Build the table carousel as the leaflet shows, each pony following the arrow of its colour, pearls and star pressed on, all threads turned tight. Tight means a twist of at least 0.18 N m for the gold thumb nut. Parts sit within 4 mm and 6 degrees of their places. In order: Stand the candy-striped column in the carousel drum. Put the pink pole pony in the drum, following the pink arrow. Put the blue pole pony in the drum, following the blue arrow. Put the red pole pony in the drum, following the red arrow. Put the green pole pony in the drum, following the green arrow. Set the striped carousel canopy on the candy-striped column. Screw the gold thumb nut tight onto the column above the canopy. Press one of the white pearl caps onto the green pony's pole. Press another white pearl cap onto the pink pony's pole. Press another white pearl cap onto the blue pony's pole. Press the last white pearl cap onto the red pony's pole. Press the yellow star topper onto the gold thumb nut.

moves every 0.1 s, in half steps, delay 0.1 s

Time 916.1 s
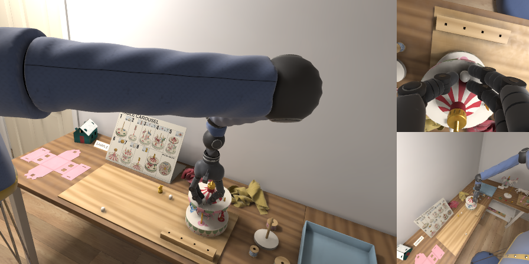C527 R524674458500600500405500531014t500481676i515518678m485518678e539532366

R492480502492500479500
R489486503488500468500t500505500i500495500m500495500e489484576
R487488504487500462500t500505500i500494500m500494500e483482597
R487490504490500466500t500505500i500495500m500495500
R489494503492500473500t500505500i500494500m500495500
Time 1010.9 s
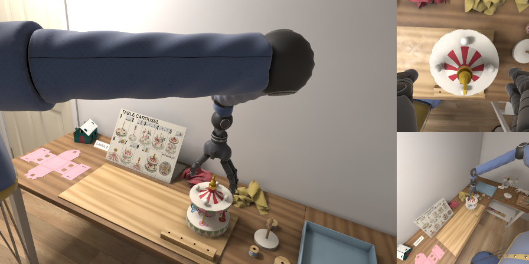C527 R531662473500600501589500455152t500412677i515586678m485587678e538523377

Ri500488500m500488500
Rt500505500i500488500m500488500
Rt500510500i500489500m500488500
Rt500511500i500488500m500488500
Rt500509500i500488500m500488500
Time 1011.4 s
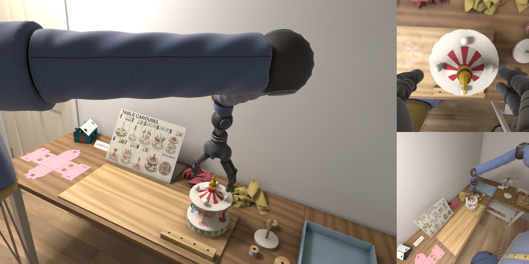C527 R531662473500600500589500455122t500423677i515567678m485568678e538524377

Rt500508500i500488500m500488500
Rt500508500i500488500m500488500
Rt500509500i500488500m500488500
Rt500510500i500488500m500488500
Rt500511500i500488500m500488500
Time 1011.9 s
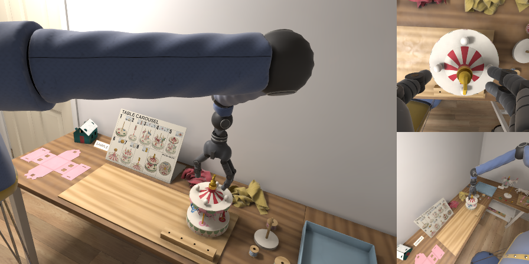C527 R531662473500600500589500455093t500435677i515551678m485551678e538524377

Rt500511500i500488500m500488500
Rt500510500i500488500m500488500
Rt500510500i500488500m500488500
Rt500512500i500490500m500489500
Rt500512500i500495500m500495500
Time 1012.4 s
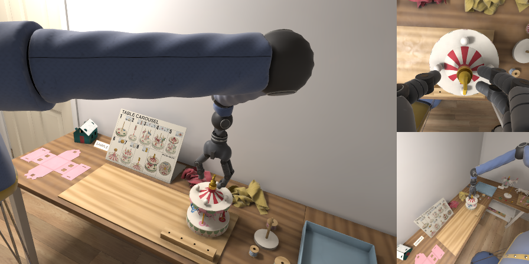C527 R531662473500600500589500455059t500451677i515532678m485533678e538524377

Rt500512500i500497500m500496500
Rt500512500i500498500
Rt500501500i500498500
R496496499t500503499i500496499m500496499
R495496497t500502500i500499500m500499500
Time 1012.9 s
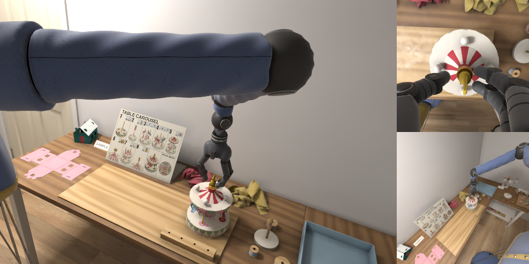C527 R531662473500600500589500455040t500465677i515527678m485528678e538524377

Rt500503500
R498498499i500498500m500499500
Rt500505500i500495500m500496500
hold
Rt500505500i500495500m500496500
Rt500505500i500495500m500496500
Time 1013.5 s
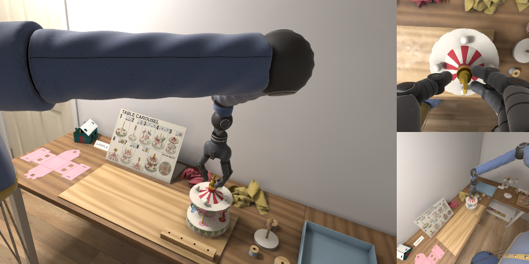C527 R531662472500600500589500455029t500471677i515523678m485524678e538524377

Rt500505500i500495500m500496500
Rt500505500i500495500m500496500
Rt500505500i500495500m500496500
Rt500505500i500499500m500496500
Rt500505500i500501500m500496500
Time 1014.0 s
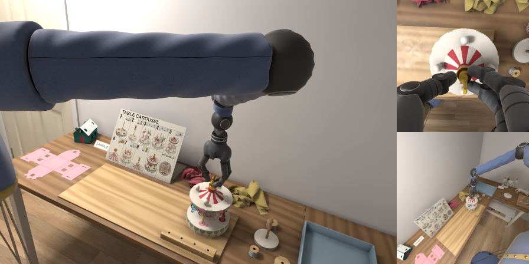C527 R531662472500600500589500455016t500479676i515517678m485518678e538524377

Rt500505500m500500501
Rt500501500i500498500m500499500
Ri500497499m500498499
hold
hold
Rt500501499
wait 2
R496494499
R496490499
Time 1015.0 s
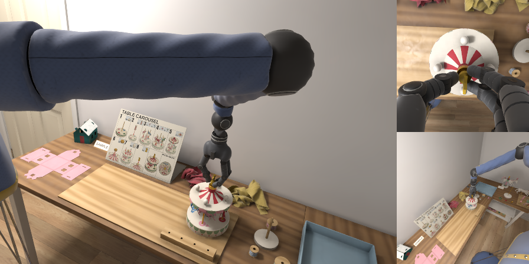C527 R531662472500600500589500455012t500482676i515516678m485516678e538524377

R496488499
R496488501
R496490501
hold
Rm500499500
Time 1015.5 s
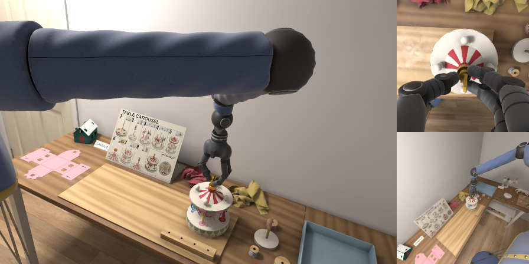C527 R531661472500600500589500455011t500483676i515516678m485516678e538523376

hold
R498498499
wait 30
Rt500499500i500501500m500501500
Rt500495500i500505500m500505500
Rt500491500i500509500m500509500
Ri500509500m500509500
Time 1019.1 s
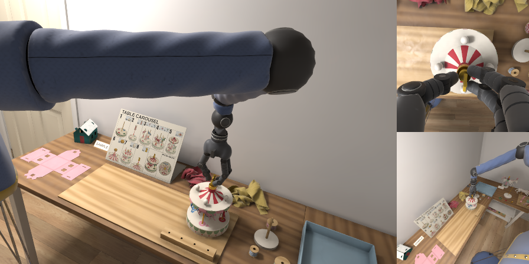C527 R531661472500600500589500455016t500480676i515518678m485518678e538523376

hold
hold
R496482501t500491500i500509500m500509500
R496462501t500489500i500510500m500510500
R496444499
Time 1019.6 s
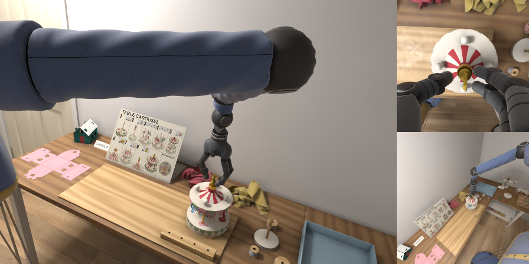C527 R531657472500600501589500455042t500467676i515531678m485531678e538521375

R493436496501500498500e498468486
R475436478505500494500e500468465
R451438456509502489500e504470430
R431446437514500483500e505482413
R422456429517500480500e503490411
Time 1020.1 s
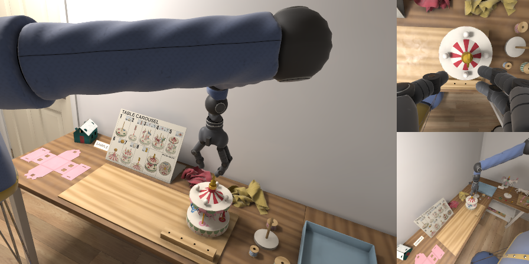C527 R522642464508599507589496455050t500463676i515535678m485535678e538513362

R417470427517500480500e501496420
R417478427518500482500e498502432
R430486440512500486500
R448492457508500491500
R470496478
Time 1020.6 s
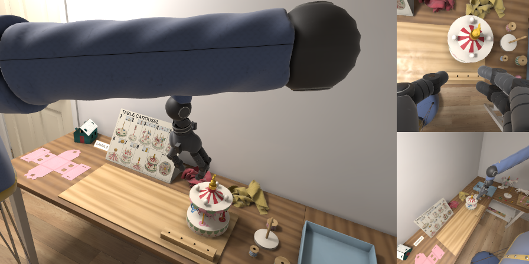C527 R505637448523595521588489454050t500463676i515535678m485535678e538512347

hold
hold
hold
hold
R496496499
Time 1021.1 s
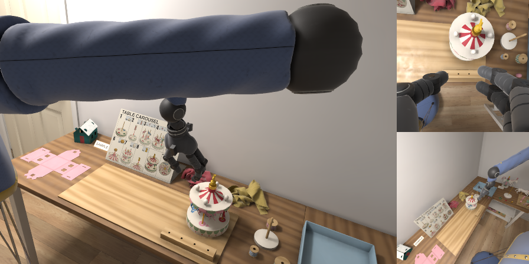C527 R504637447523595521588489454050t500463676i515535678m485535678e538512346

hold
hold
hold
hold
hold
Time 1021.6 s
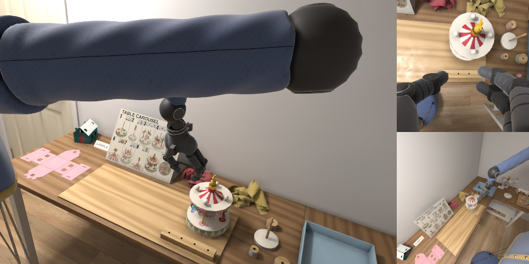C527 R503637447523595521588489454050t500463676i515535678m485535678e538512346

done
